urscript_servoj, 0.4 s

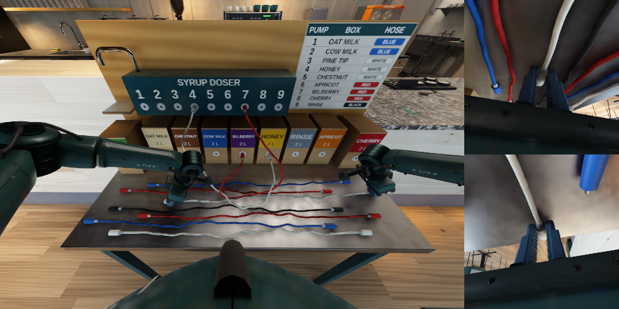R joints 94 63 -123 86 -116 74 -60, 458 -529 816, 2 -51 -86, 100 6 -1, 14. L joints 88 30 -115 102 -105 94 -12, 420 217 816, -1 49 -87, -100 -4 -1, 14. Torso joints 367. Base. Head 0 41. Camera 113 0 1303, 75 0 -66, 0 -100 0
servoj([1.6392, 1.1052, -2.1553, 1.5023, -2.0210, 1.2865, -1.0513]) # right
rq_move(222) # right
servoj([1.5422, 0.5221, -2.0116, 1.7733, -1.8246, 1.6339, -0.2149]) # left
rq_move(222) # left
set_torso([0.367])
set_base([0.000, 0.000, 0.0000])
set_head([0.0015, 0.7215])

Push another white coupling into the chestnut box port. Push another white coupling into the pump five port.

servoj([1.7456, 1.1528, -2.1231, 1.6266, -2.0243, 1.4019, -1.1035]) # right
rq_move(254) # right
servoj([1.6668, 0.5552, -1.9817, 1.8612, -1.7611, 1.6938, -0.2928]) # left
rq_move(254) # left
set_base([0.000, 0.000, 0.0001])
